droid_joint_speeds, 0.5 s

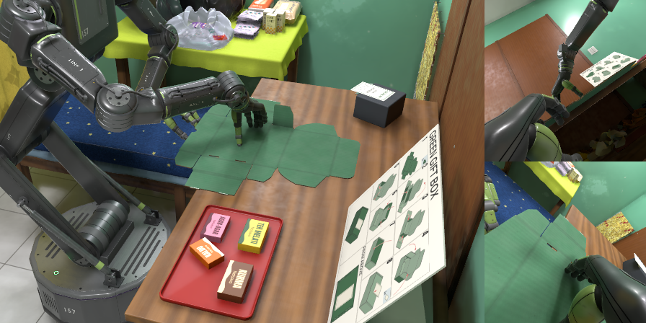R joints 61 18 -70 70 82 -57 -45, 535 15 815, 11 0 -99, 9 100 1, 92, tips 13 -6 124, 21 101 125, 3 101 125, -13 101 122, -28 100 105. L joints 20 36 -95 102 -86 -75 116, 354 53 764, 83 -24 -51, -49 15 -86, 56, tips 15 -9 124, 23 -84 125, 7 -78 124, -10 -40 66, -22 -39 60. Torso joints 407. Base. Camera 872 -1246 1615, -22 79 -57, 96 28 2

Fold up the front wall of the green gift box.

[0.00, 0.00, 0.00, 0.00, 0.00, 0.00, 0.00, 0.07, 0.003, 0.001, 0.002, 0.001, -0.002, 0.002, 0.003, -0.002, 0.001, 0.000, 0.000, 0.000, 0.000, 0.000, 0.000, 0.19, 0.18, 0.17, 0.67, 0.85, 0.14, -0.68, 0.34, 0.000, 0.000, 0.000, 0.000, 0.000, 0.000, -0.002, -0.012, 0.001, 0.000, 0.000, 0.000, 0.000, 0.000, 0.000, 0.000, 0.000, 0.000, 0.000]
